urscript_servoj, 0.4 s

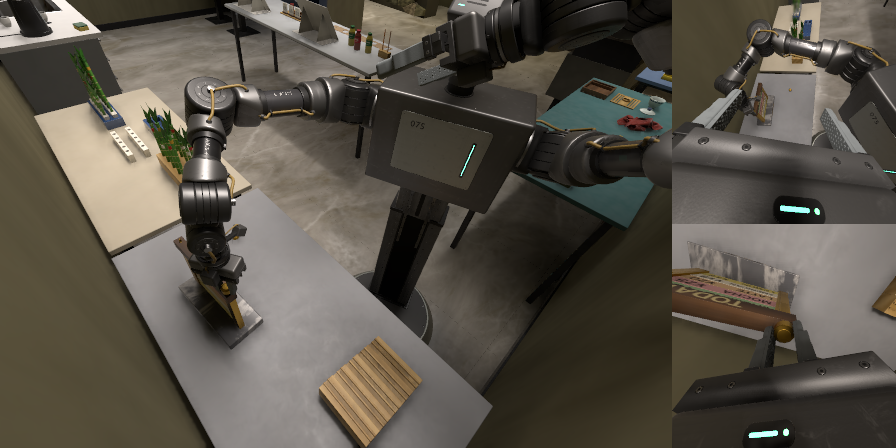R joints 104 37 -117 84 -72 13 125, 582 -353 247, 0 0 -100, -18 98 0, 26. L joints 125 19 -60 98 -57 37 -89, 363 -69 750, -10 -82 -57, -88 34 -33, 110. Torso joints 866. Base. Camera 857 29 944, -63 -25 -74, -42 91 6
servoj([1.8107, 0.6493, -2.0491, 1.4588, -1.2621, 0.2242, 2.1888]) # right
rq_move(195) # right
servoj([2.1830, 0.3372, -1.0527, 1.7035, -0.9907, 0.6497, -1.5606]) # left
rq_move(0) # left
set_torso([0.866])
set_base([0.000, 0.000, 0.0000])

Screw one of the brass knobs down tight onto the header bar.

servoj([1.8172, 0.6433, -2.0659, 1.4561, -1.2520, 0.2334, 2.2800]) # right
rq_move(219) # right
set_base([0.000, 0.000, -0.0002])
